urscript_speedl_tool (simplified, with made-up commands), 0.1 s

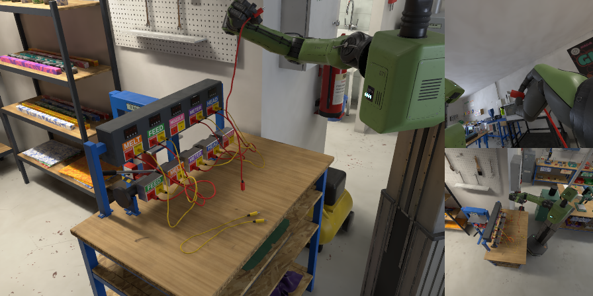R 99 167 1135, 58 16 -80, -51 -70 -51, 2, tips 17 34 106, 18 57 108, 6 45 63, -10 43 56. Base. Camera 855, -2 47 88, 100 3 0

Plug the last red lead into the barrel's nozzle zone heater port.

speedl(in_tool([0.000, 0.000, 0.000, 0.00, 0.00, 0.00]), a=5)
rq_move(255)
set_thumb([0.000, 0.000, 0.000])
set_index([0.000, 0.000, 0.000])
set_middle([0.000, 0.000, 0.000])
set_ring([0.000, 0.000, 0.000])
set_base([0.000, 0.000, 0.00])
